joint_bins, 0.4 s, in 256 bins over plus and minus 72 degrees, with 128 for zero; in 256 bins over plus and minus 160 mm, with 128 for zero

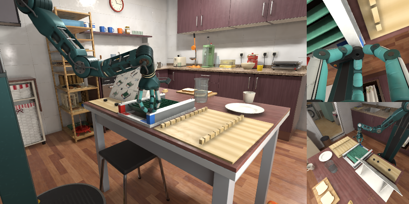R joints 55 33 73 41 -105 97, 408 -348 88, 0 0 -100, -77 -64 0, 24, tips 0 -22 153, 17 10 153, -17 10 153. Torso joints 695. Base. Camera -55 -935 322, 61 75 -26, 77 -64 -2

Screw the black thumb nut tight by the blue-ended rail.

122 113 153 98 165 203 13 128 131 127 125 127 126 131 127 126 128 128 128 128
